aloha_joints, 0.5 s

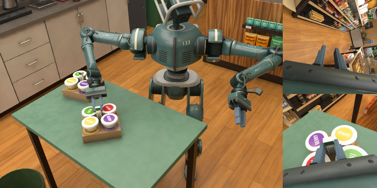R joints 61 104 -85 127 -124 11 28, 427 -378 132, 80 28 -52, 33 -94 0, 25. L joints 96 69 -97 116 32 -49 -60, 588 307 238, 91 -1 -41, 31 -66 69, 24. Torso joints 392. Base. Camera 1524 92 1048, -80 -17 -58, -16 98 -6
[1.669, 1.208, -1.696, 2.022, 0.550, -0.863, -1.048, 0.22, 1.068, 1.822, -1.477, 2.217, -2.171, 0.184, 0.494, 0.23, 0.392, 0.000, 0.000, 0.000]

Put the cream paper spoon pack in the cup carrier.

[1.669, 1.208, -1.696, 2.022, 0.550, -0.863, -1.048, 0.22, 1.060, 1.831, -1.471, 2.221, -2.163, 0.179, 0.486, 0.40, 0.392, 0.000, 0.000, 0.000]
